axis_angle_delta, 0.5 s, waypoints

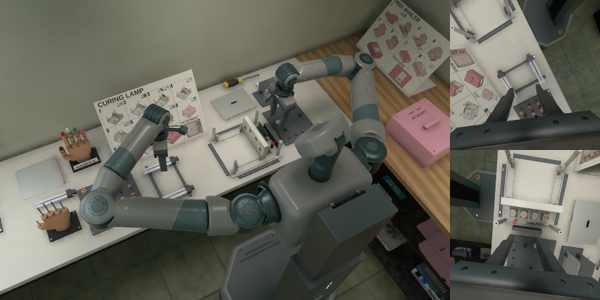R 469 -159 141, 0 0 -100, 100 -1 0, 62. L 459 360 188, 0 0 -100, -94 35 0, 60. Base. Camera -354 589 1464, 49 -30 -82, -47 -88 4

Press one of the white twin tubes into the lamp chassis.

right position: 16.0 -11.8 -0.7; rotation: -0.82 -0.37 -0.43 1.3
left position: 0.0 0.0 0.0
base: 0.0 0.0 0.0
